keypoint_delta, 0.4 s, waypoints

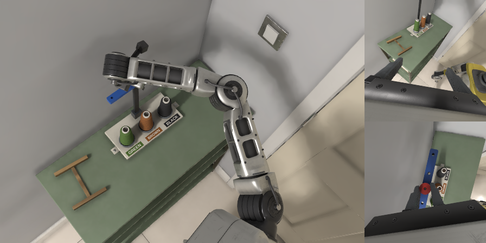R -58 901 536, 16 91 38, 92 0 -38, 26. L -152 902 -19, 29 62 73, 94 -4 -34, 110. Camera 1179, 9 91 41, 100 -10 0

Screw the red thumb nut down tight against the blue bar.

R488500507537500491509500481 L500500500500499500500499500
